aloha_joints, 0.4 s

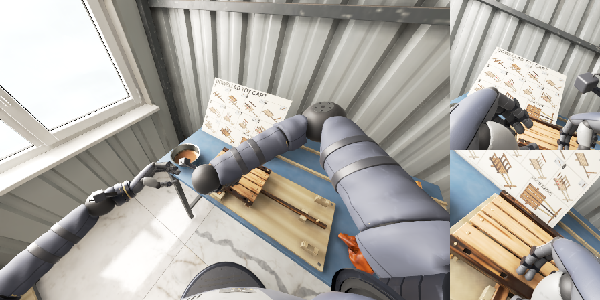R joints 91 12 -111 116 61 -103 148, 428 -42 68, 1 1 -100, 76 -66 1, 28, tips 15 26 124, 24 68 125, 7 68 125, -10 41 59, -21 40 53. L joints 2 54 -23 113 141 -29 -33, 441 131 134, -7 -95 -32, -90 19 -38, 20, tips 15 -29 124, 21 -64 126, 4 -64 125, -12 -65 122, -28 -67 110. Torso joints 669. Base. Camera 130 -9 581, 68 -8 -73, -11 -99 0
[0.034, 0.947, -0.408, 1.964, 2.464, -0.504, -0.568, 0.21, 0.015, -0.029, 0.124, 0.021, -0.064, 0.126, 0.004, -0.064, 0.125, -0.012, -0.065, 0.122, -0.028, -0.067, 0.110, 1.582, 0.203, -1.935, 2.027, 1.058, -1.791, 2.587, 0.29, 0.015, 0.026, 0.124, 0.024, 0.068, 0.125, 0.007, 0.068, 0.125, -0.010, 0.041, 0.059, -0.021, 0.040, 0.053, 0.669, 0.000, 0.000, 0.000]

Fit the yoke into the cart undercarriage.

[0.035, 0.950, -0.408, 1.967, 2.465, -0.502, -0.565, 0.21, 0.015, -0.029, 0.125, 0.021, -0.064, 0.126, 0.004, -0.064, 0.126, -0.012, -0.065, 0.122, -0.028, -0.067, 0.110, 1.612, 0.201, -1.935, 2.035, 1.087, -1.785, 2.591, 0.31, 0.015, 0.025, 0.124, 0.024, 0.068, 0.125, 0.007, 0.069, 0.125, -0.010, 0.040, 0.064, -0.021, 0.039, 0.058, 0.667, 0.000, 0.000, 0.000]
